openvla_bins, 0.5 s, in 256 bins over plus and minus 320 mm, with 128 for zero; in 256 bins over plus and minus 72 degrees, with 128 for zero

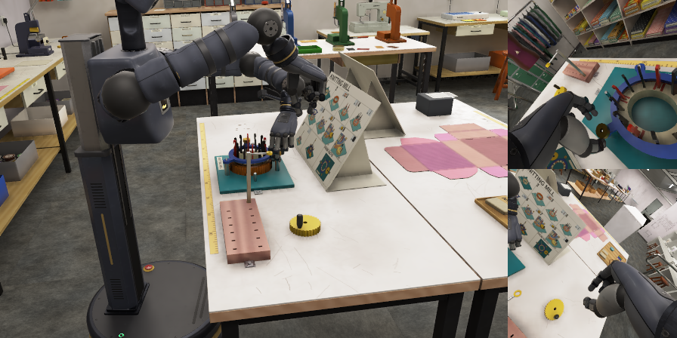R 119 -138 1046, 3 91 41, 92 -19 34, 4, tips 15 33 125, 16 61 125, 6 43 74, -10 40 66, -21 39 59. L 80 -46 1429, 3 91 42, 37 -40 84, 42, tips 16 -14 125, 24 -71 125, 6 -71 125, -10 -40 66, -21 -40 59. Base. Camera 629, -3 -91 -41

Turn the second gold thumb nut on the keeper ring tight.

128 128 128 128 128 128 11 128 128 128 128 128 128 128 128 128 128 128 128 128 128 128 119 130 124 128 128 128 89 128 125 128 128 128 128 128 128 128 128 128 128 128 128 128 128 128 128
